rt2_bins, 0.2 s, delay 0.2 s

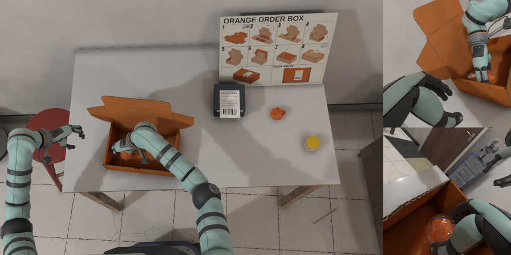R 529 76 35, 0 0 -100, 6 100 0, 41, tips 13 12 105, 17 66 105, 4 65 105. L 547 229 141, -10 -25 -96, -78 62 -8, 33, tips 13 -17 104, 18 -62 106, 4 -62 105. Base. Camera 150 -192 1326, 34 1 -94, -3 -100 -3

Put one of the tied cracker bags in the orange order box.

0 128 128 128 128 128 128 56 128 120 128 128 136 128 128 136 128 128 128 128 128 128 128 151 128 128 128 128 128 128 128 128 128 128 128 128
